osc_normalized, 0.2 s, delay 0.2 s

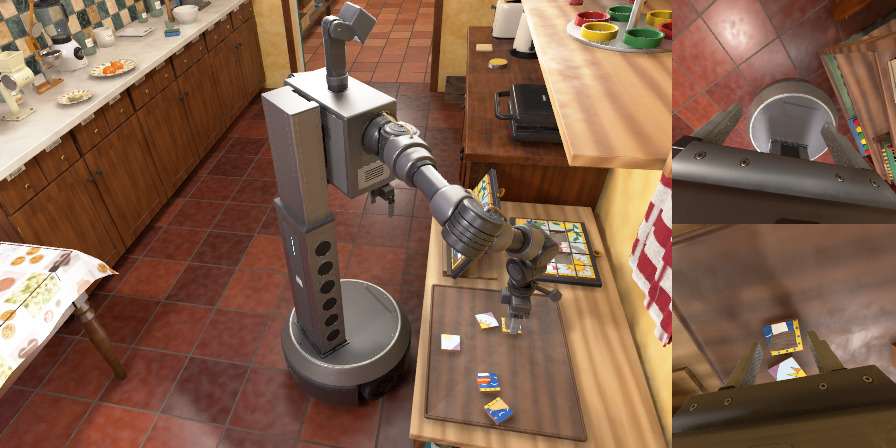R 165 -651 764, 0 0 -100, -70 -71 0, 63. L 294 117 643, 0 0 -100, 0 -100 0, 110. Base. Camera -652 -1136 1826, 39 68 -63, 83 -55 -7

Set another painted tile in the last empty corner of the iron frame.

[-0.003, 0.001, -0.023, -0.010, 0.008, -0.012, 0.20, 0.000, 0.000, 0.000, 0.000, 0.000, 0.000, -1.00, 0.000, 0.000, 0.000]
